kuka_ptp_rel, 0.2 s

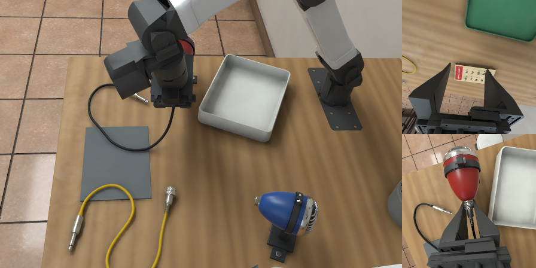R joints 17 36 78 85 114 -62, 411 -300 76, -17 -47 -87, -98 14 11, 18. L joints 0 26 75 80 89 1, 398 293 112, -2 -2 -100, -1 100 -2, 75. Camera 493 394 663, -14 -66 -74, -99 11 9

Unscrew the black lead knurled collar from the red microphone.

R: PTP_REL {A1 0.47, A2 -2.14, A3 4.33, A4 -5.51, A5 1.45, A6 1.41}
R: GRIP(48.0)
